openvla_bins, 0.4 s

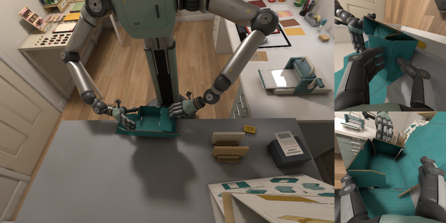R -161 37 948, 96 25 -10, -22 57 -79, 126, tips 0 -91 136, 23 75 146, 0 75 146, -23 77 145. L 37 24 923, -74 41 54, 67 39 63, 28, tips 0 24 144, 23 -23 147, 0 -22 147, -23 -21 146. Base. Camera 1666, -11 -56 -82

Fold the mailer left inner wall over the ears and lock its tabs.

129 128 127 131 133 133 254 128 126 127 128 125 129 128 125 129 128 131 127 128 128 128 128 128 128 56 128 127 128 128 128 128 128 128 128 128 128 128 128 128 128
